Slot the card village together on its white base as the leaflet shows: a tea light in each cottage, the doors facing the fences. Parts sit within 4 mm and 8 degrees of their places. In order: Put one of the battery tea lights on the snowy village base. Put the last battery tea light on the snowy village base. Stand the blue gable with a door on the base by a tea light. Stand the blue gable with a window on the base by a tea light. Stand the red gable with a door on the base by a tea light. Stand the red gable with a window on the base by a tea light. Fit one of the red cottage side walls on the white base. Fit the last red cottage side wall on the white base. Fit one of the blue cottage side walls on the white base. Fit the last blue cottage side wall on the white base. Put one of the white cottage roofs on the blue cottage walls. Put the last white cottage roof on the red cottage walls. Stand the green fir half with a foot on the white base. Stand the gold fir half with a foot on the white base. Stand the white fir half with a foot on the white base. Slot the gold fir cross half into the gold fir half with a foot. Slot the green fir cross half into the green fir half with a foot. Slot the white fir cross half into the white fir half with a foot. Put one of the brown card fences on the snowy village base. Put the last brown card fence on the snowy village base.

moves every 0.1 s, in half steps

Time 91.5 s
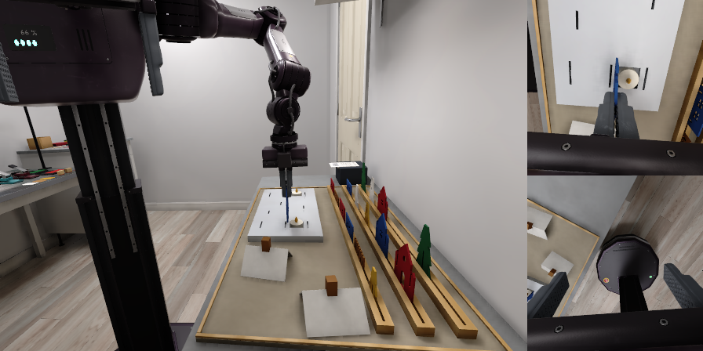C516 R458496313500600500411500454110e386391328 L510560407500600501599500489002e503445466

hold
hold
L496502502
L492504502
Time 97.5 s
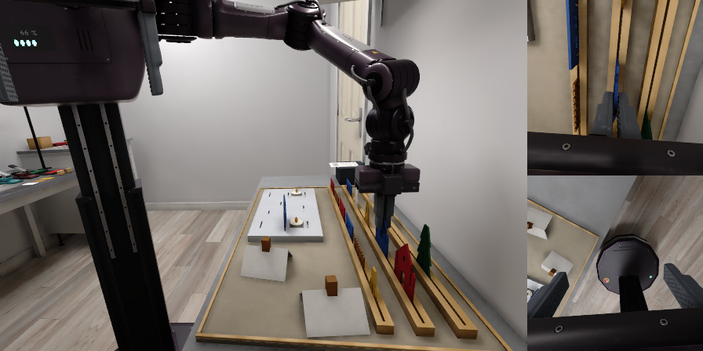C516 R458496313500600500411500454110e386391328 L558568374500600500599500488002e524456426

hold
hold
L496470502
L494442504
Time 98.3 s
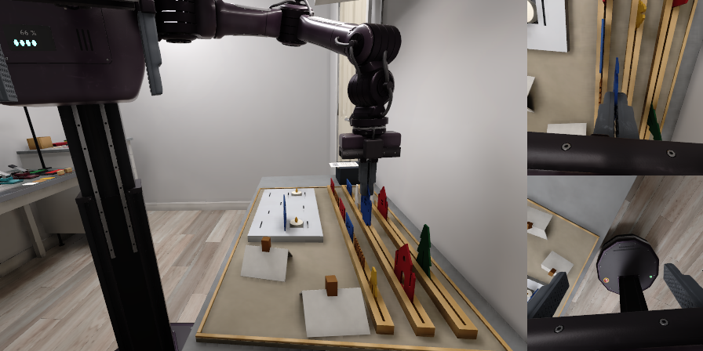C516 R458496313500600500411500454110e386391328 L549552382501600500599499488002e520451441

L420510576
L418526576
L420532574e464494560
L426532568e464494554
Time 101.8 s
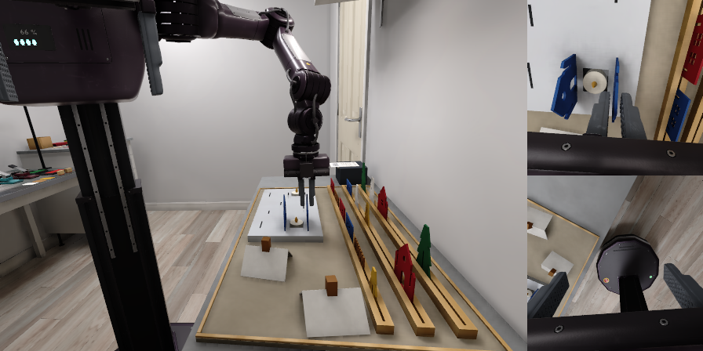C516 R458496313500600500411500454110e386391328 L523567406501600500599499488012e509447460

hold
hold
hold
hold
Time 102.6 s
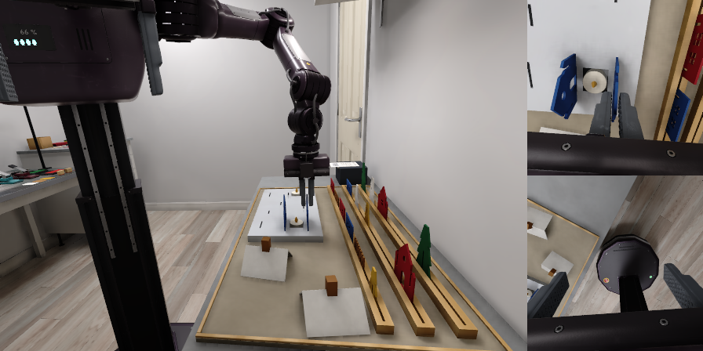C516 R458496313500600500411500454110e386391328 L523567406501600500599499488008e509448460

L498472502500500500514
L498446500
L502444488
L512452472
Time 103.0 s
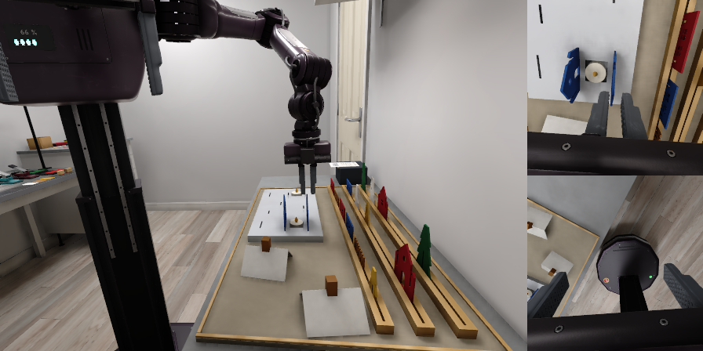C516 R458496313500600500411500454110e386391328 L524557404501600500599499489020e506446463

L526472444
L540494420
L546504406
L548504402
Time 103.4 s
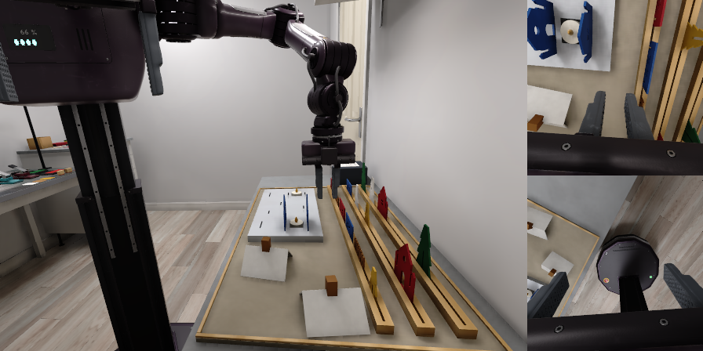C516 R459497312500600500411500454110e386391328 L533556386500600501599500488022e515449450

L546502402
L544500402
L546500404e530508398
L548500404
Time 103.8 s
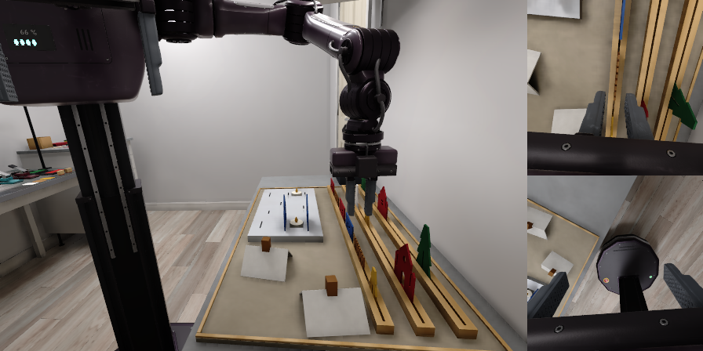C516 R458496313500600500411500454110e386391328 L545557364500600501599500489022e524452429

L548500404
L542502410
L534500428
L522500452
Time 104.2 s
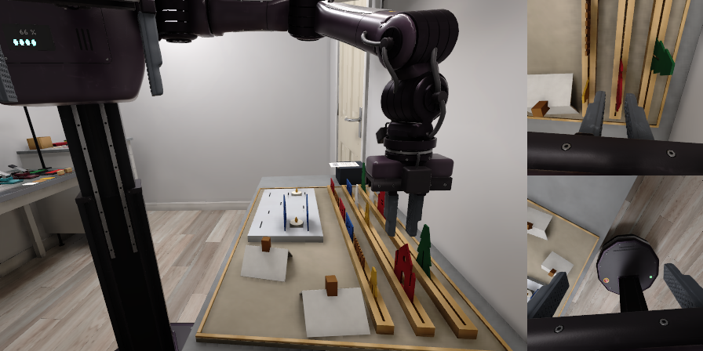C516 R458497312500600500411500454110e386391328 L554557345500600501599500488022e525455407

L508498478498500500500
hold
hold
hold
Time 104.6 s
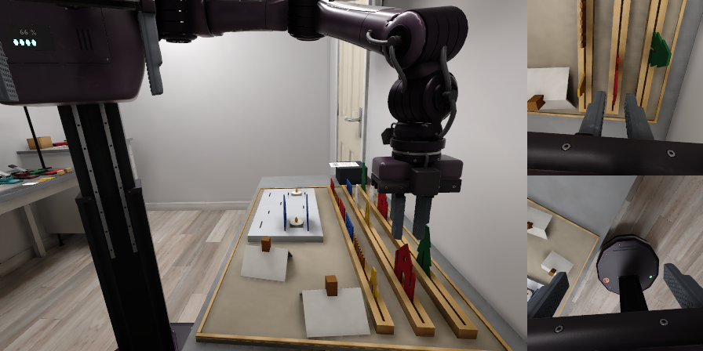C516 R458496313500600500411500454110e386390328 L555557344500600500599500489022e525455404

L498516502
L498534502500500498500
L498538502
L498532502
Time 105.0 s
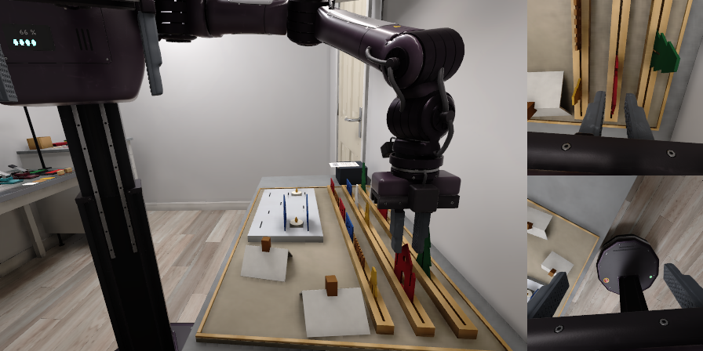C516 R458496312500600500411500454110e386391328 L555565344500600500599500489022e524458402

L496524502
L498516502
L498508502
hold
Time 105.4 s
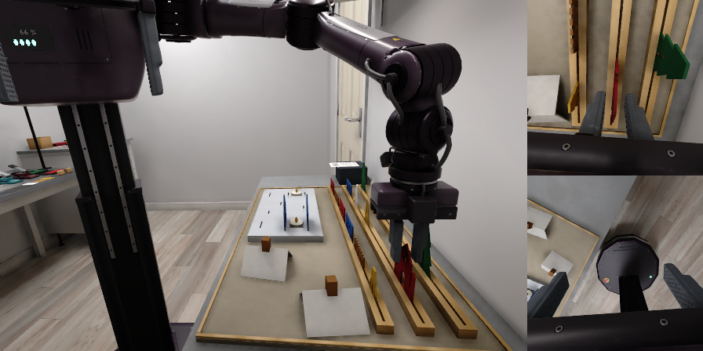C516 R458496313500600500411500454110e386391328 L555568344500600500599500489022e524460401

hold
L496496502500500500478
hold
hold
hold
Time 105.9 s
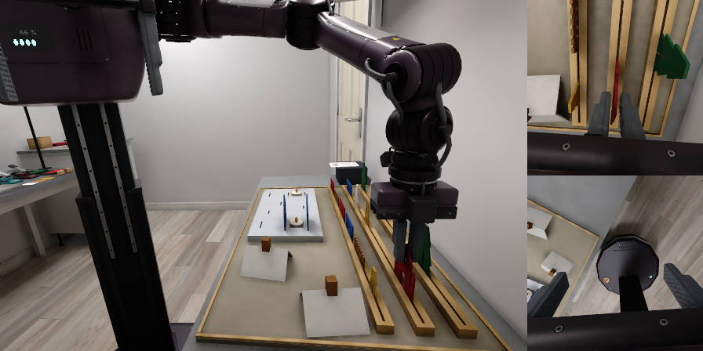C516 R458496313500600500411500454110e386391328 L555568344500600500599500488004e524460401

hold
hold
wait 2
L498470500
L496440504e506470512
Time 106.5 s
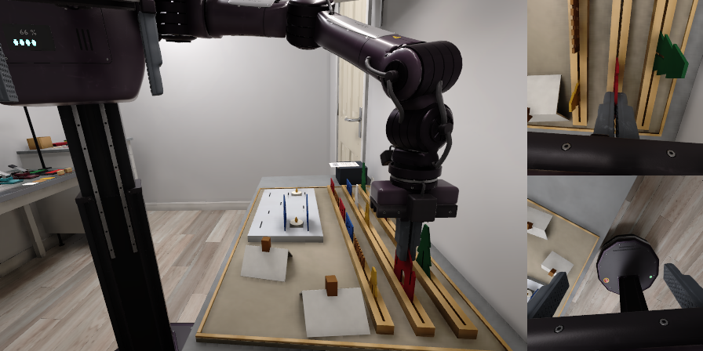C516 R458496312500600500411500454110e386391328 L555566344500600500599500488002e524459402

L490428524
L480434552
L472458582
L466484604
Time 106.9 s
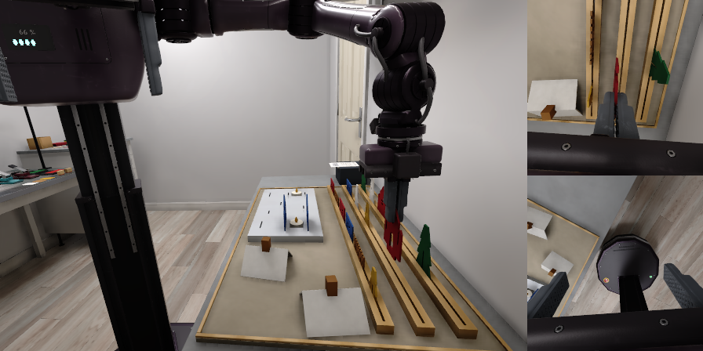C516 R458496313500600500411500454110e386390328 L552553354501600500599499489002e525452417

L463496614
L461498614
L459500614
L459500614
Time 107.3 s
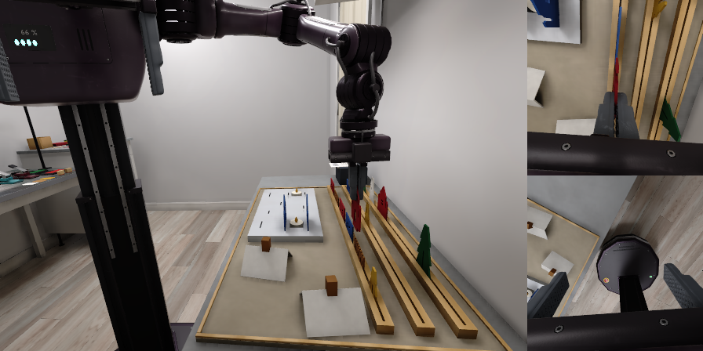C516 R458496313500600500411500454110e386391328 L544553380501600500599499489002e519450442

L461500614
L463500614e444490590
L461500614e434492588
L462500614e428490578
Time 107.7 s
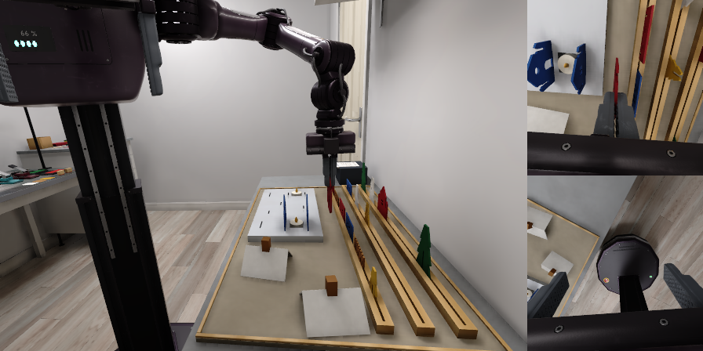C516 R458496313500600500411500454110e386391328 L536553405501600500599499489002e505448464

L462500612
L461500614
L461498614e418474552
L461498614e414474546
